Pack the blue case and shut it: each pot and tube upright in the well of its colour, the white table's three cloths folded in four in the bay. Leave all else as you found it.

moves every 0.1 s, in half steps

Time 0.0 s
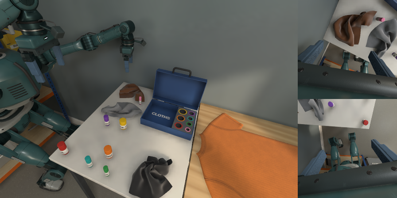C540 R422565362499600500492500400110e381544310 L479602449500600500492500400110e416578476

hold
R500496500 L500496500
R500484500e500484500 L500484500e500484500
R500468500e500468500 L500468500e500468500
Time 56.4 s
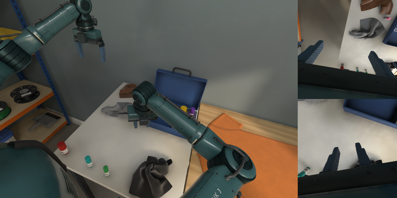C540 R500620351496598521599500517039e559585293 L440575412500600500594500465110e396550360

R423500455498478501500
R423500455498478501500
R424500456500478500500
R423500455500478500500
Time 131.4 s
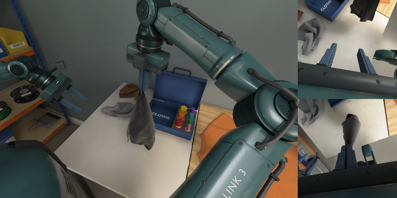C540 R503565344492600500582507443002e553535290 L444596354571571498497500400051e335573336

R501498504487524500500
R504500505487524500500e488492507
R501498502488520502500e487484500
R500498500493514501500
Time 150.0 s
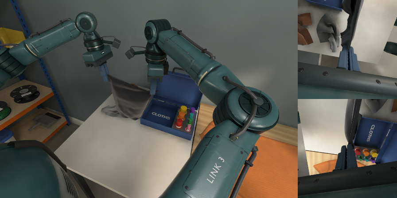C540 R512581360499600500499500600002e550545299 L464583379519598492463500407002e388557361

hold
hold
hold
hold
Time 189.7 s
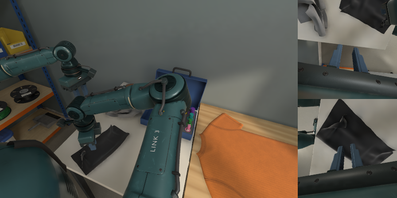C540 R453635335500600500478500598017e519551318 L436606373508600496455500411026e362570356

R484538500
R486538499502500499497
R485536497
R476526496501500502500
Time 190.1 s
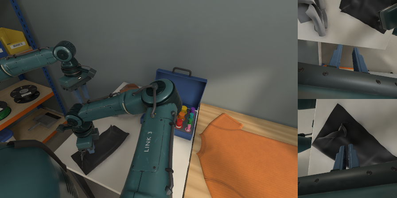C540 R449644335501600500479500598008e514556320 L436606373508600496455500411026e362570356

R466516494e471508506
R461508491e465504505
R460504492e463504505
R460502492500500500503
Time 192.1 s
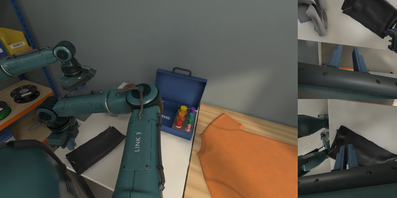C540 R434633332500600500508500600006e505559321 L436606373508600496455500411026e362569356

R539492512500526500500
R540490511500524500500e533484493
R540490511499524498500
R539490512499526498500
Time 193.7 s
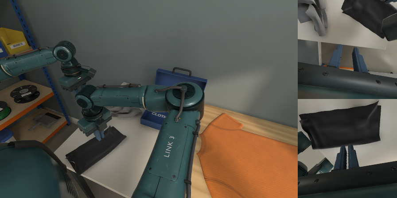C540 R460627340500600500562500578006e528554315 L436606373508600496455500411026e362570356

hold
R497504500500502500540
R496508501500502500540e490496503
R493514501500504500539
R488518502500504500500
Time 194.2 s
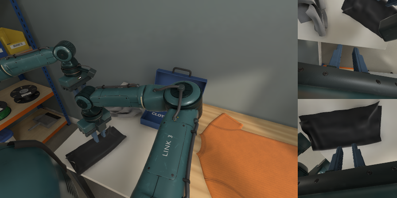C540 R459628340500600500564500577027e527554316 L436606373508600496455500411026e362570356

R484524503500506500500
R483526504500506500500
R483528504500506500500
R483528504502508499500
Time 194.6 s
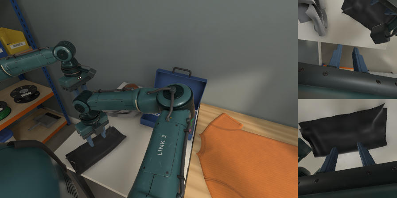C540 R456634341500600500567500574048e523557318 L436606373508600496455500411026e362570356

R484530503502508499500
R486530502500506500500
R490532501
R496532501
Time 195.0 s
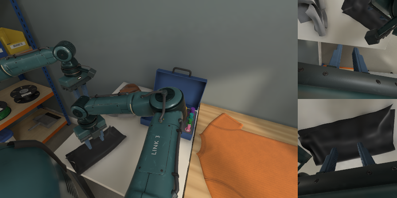C540 R453641341501600500570500571048e519561319 L436606373508600496455500411026e362570356

R498530501
R498524501
R499518498
R500510500
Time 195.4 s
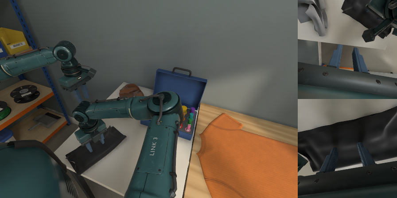C540 R452646341501600500570500571048e518564320 L436606373508600496455500411026e362570356

hold
R500502500
hold
hold
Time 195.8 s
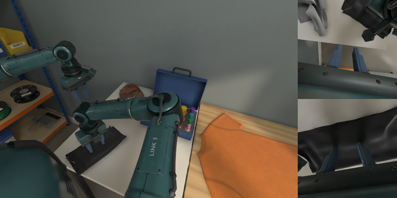C540 R452647342501600500570500571048e518565320 L436606373508600496455500411026e362570356

hold
R500504500
R500506500
R500508500
R500508500
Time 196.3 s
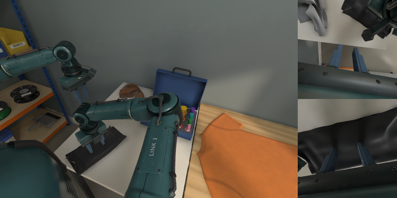C540 R452648342501600500570500571048e518566320 L436606373508600496455500411026e362570356

R500508500
R500510500
hold
hold
R500508500
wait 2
R500508500502502499495
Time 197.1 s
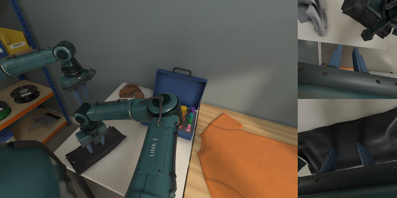C540 R452648342500600500570500571048e518566320 L436606373508600496455500411026e362570356

hold
hold
R503508500500500500495
hold
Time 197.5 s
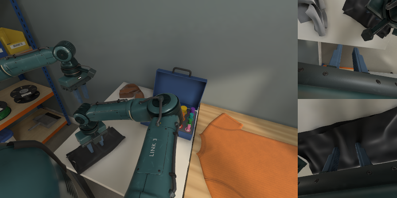C540 R452648341500600500571500571038e518566320 L436606373508600496455500411026e362570356

R503508500500500497495
hold
R503508500500500500495
R503508500500500500500
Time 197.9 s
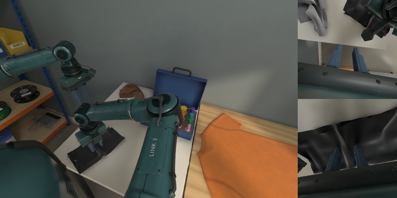C540 R452648341500600500571500571029e518566320 L436606373508600496455500411026e362570356

R503508500500500497495
R503508500500500497500
R503508500500500500495
hold
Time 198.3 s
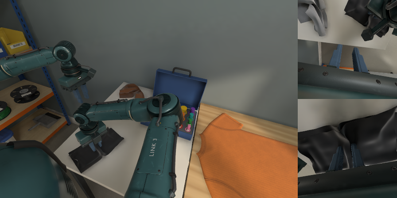C540 R452648341500600500571500571020e518566320 L436606373508600496455500411026e362570356

R503508500499500498495
hold
R503508500502500499495
hold
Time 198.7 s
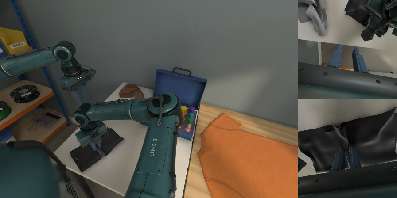C540 R452648342500600500570500571012e518566320 L436606373508600496455500411026e362570356

R503510500499500498497
R503508500499500498500
hold
hold
R503508500500500500497
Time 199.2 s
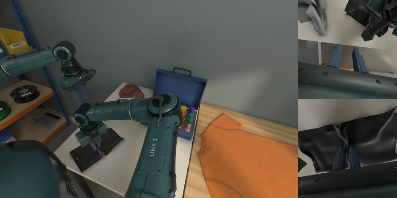C540 R452648341500600500570500571010e518566320 L436606373508600496455500411026e362570356

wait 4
R503506500
R503502500
R503494500
R501484502
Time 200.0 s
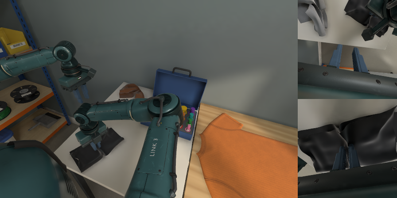C540 R452648341500600500570500571009e519566320 L436606373508600496455500411026e362570356

R501474502
R500470500
R500470500
R500470500
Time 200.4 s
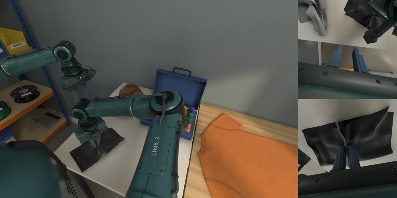C540 R452642342500600500570500571009e520563319 L436606373508600496455500411026e362570356

R500472500499500498500
R500472500
R500474500
R500476500
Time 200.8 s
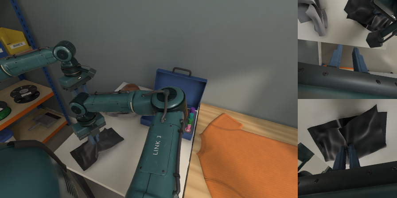C540 R453635342500600500570500571009e520560319 L436606373508600496455500411026e362570356

R498484501
R500490500
hold
hold
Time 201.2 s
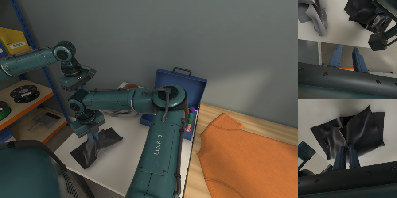C540 R452633342500600500570500571009e520559319 L436606373508600496455500411026e362570356

hold
hold
R500504500500500500495
R500506500
R500512500
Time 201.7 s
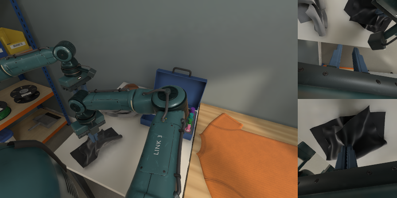C540 R452634342500600500570500571002e520559319 L436606373508600496455500411026e362570356

R500518500
R500522500e494506502
R498524501
R498526501
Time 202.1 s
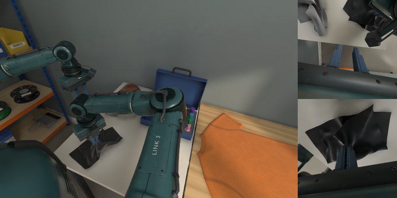C540 R452639342500600500570500571002e519561319 L436606373508600496455500411026e362570356

R500526500
R500526500503500500500
R500526500
R502524499
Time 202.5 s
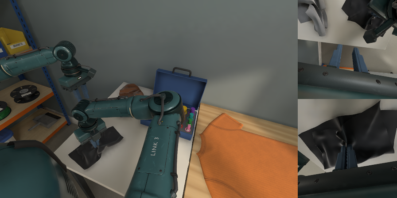C540 R452644342500600501570499571002e519564320 L436606373508600496455500411026e362570356

R500518500
R500514500
R500510500
hold
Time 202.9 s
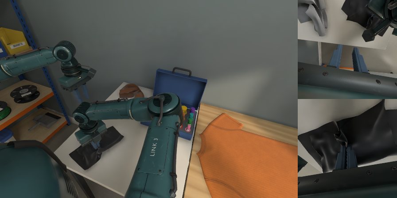C540 R452647342500600501570499571002e519566320 L436606373508600496455500411026e362570356

hold
R500502500498500501540
R500502500498500501540
R500502500500500500540
R500500500502500499540
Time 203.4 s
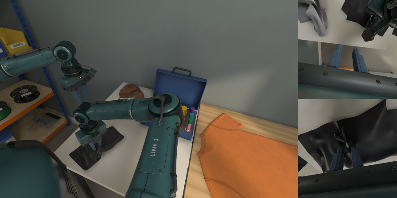C540 R452647342500600500570500571023e519566320 L436606373508600496455500411026e362570356

R500500500500500500533
hold
hold
hold
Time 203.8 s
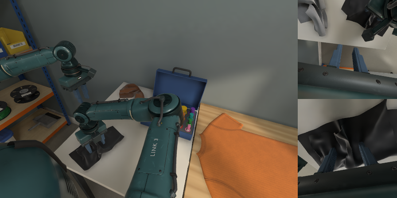C540 R452647342500600500570500571054e519566320 L436606373508600496455500411026e362570356

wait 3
R500502500
R500504500
hold
R500502500
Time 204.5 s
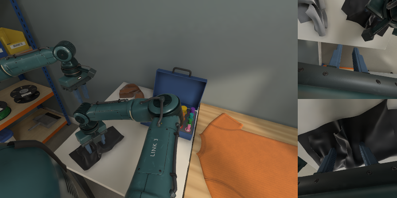C540 R452647342500600500570500571056e519566320 L436606373508600496455500411026e362570356

R500502500
R500504500
hold
R500502500
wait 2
R500502500
R500504500
hold
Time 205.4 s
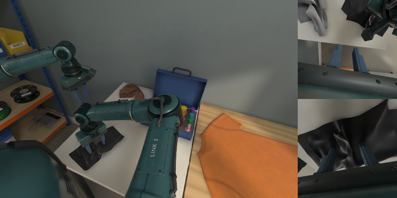C540 R452648342500600500570500571055e519567320 L436606373508600496455500411026e362570356

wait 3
R500504500502500499540
R500504500502500499540
R500504500500500500540
R502504499500500500534
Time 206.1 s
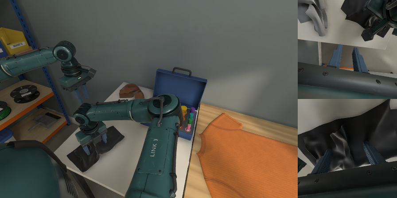C540 R452648342500600500570500571079e519567320 L436606373508600496455500411026e362570356

hold
hold
R500504500
hold
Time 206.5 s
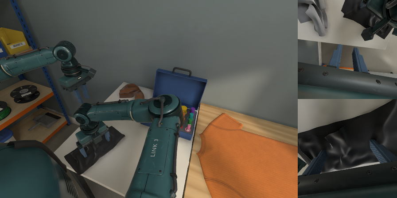C540 R452648342499600500570500571103e519567320 L436606373508600496455500411026e362570356

hold
hold
hold
R500502500
hold
R500504500
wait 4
R500494500
R498486501
R498480501
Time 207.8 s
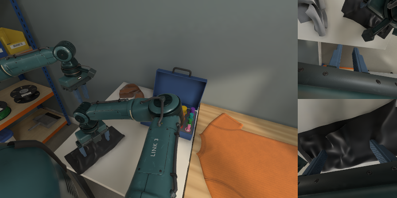C540 R452646342500600500570500571103e519566320 L436606373508600496455500411026e362570356

R498480501
R498488501
R500496500
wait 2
R500500500500500500460
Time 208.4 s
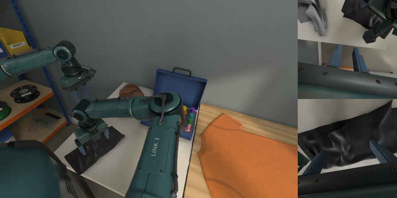C540 R452644342500600501570500571103e519565320 L436606373508600496455500411026e362570356

hold
R498500501
R498504501
R498508501
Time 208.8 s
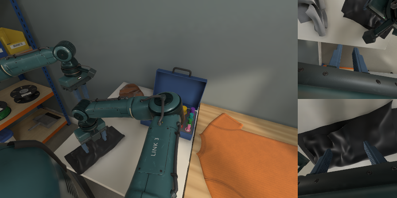C540 R452644342500600501570500571072e519565320 L436606373508600496455500411026e362570356

R500510500
R500510500
R500508500
R500506500
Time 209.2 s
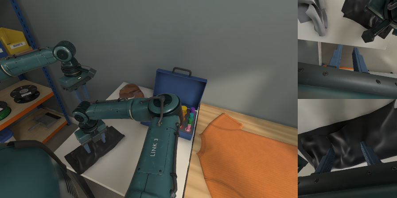C540 R452646342500600501570500571063e519566320 L436606373508600496455500411026e362570356

hold
hold
R498500501
hold
hold
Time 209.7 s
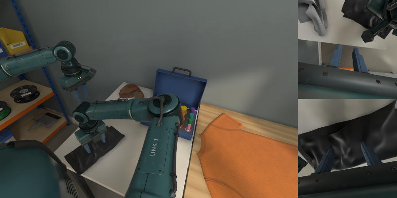C540 R452647342500600501570500571063e518566320 L436606373508600496455500411026e362570356

hold
R500504500
R500508500
R500510500
R500510500
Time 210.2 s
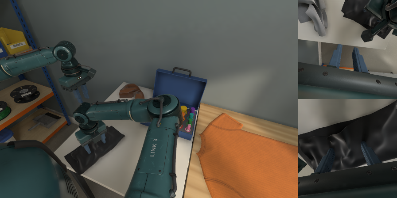C540 R452648342500600501570500571063e518567320 L436606373508600496455500411026e362570356

R500510500
R502512499
hold
R502512499499500498500
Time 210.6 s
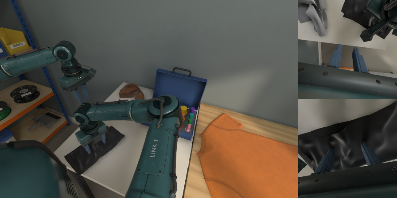C540 R452648342499600500570500571063e519568320 L436606373508600496455500411026e362570356

hold
hold
R502510499500500500490
R502510499500500500490
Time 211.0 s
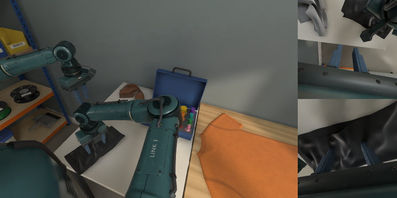C540 R452648342499600500570501571060e518568320 L436606373508600496455500411026e362570356

R500510500500500500490
R502510499499500498490
R502510499499500498490
R502510499500500500490
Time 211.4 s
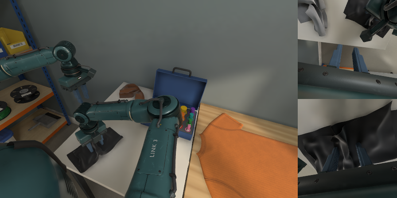C540 R452648342500600500570500571041e518568320 L436606373508600496455500411026e362570356

R502510499500500500490
R502510499500502500490
R502508499499502498490
R502510499499500498490
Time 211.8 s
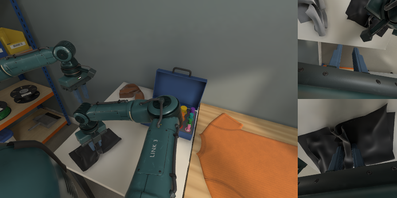C540 R452648342499600500571500571022e518568320 L436606373508600496455500411026e362570356

R502510499500500500490
R502510499500500500492
R502510499500500500494
hold
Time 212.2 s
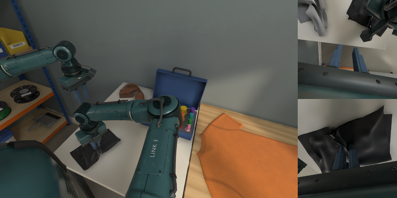C540 R452648342499600501571500571008e518568320 L436606373508600496455500411026e362570356

hold
hold
R502508499
hold
R500510497
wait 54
R502508499
R502504499
R500500497
R500496497
R500488500
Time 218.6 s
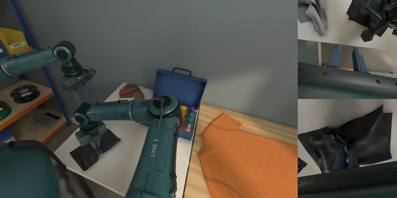C540 R452648342499600500571500571003e519568320 L436606373508600496455500411026e362570356

R501484502500500500495
R500484500
R500484500
R500484500
